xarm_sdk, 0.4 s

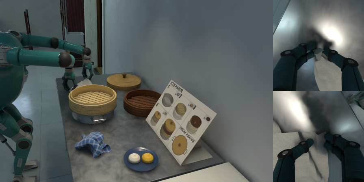R 438 -24 16, 0 0 -100, -78 63 0, 23, tips 0 -20 145, 12 21 146, -12 19 146. L 608 179 17, 1 -1 -100, 60 -80 1, 17, tips 0 19 146, 12 -15 146, -12 -15 146. Base. Camera 304 -1674 764, 35 84 -42, 93 -36 6
right.set_servo_cartesian([438.5, -24.2, 16.2, -179.8, 0.1, -129.0])
right.set_gripper_position(157)
right.move_thumb(0.0, -20.1, 145.1)
right.move_index(11.5, 21.2, 146.1)
right.move_middle(-11.5, 19.5, 146.1)
left.set_servo_cartesian([607.9, 179.3, 16.6, 179.5, -0.2, 36.8])
left.set_gripper_position(115)
left.move_thumb(0.0, 19.2, 145.6)
left.move_index(11.5, -15.0, 146.3)
left.move_middle(-11.5, -15.0, 146.2)
base.move(0.0, 0.0, 0.0)

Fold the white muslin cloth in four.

right.set_servo_cartesian([438.8, -25.1, 12.1, -179.6, -0.1, -129.0])
right.set_gripper_position(85)
right.move_thumb(0.0, -15.3, 145.1)
right.move_index(11.5, 15.7, 146.5)
right.move_middle(-11.5, 13.3, 146.6)
left.set_servo_cartesian([606.3, 182.1, 10.9, 180.4, 0.0, 36.8])
left.set_gripper_position(31)
left.move_thumb(0.0, 12.0, 145.2)
left.move_index(11.5, -8.8, 146.3)
left.move_middle(-11.5, -8.8, 146.3)
